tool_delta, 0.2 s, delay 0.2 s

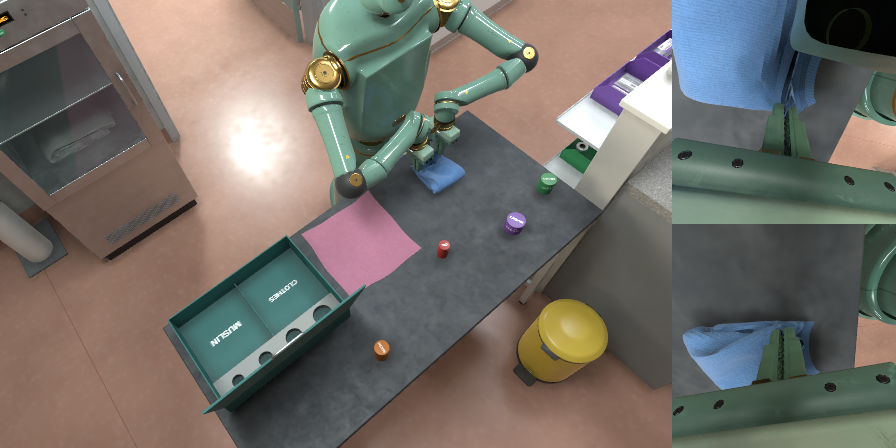R 180 1362 1015, 9 100 -2, -63 7 77, 3. L 261 1361 1080, -1 100 -10, -63 7 78, 3. Base. Camera 1398, -6 86 50, 100 8 0

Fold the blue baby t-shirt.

R501505502501500500501 L500504502500500500502 B500500500
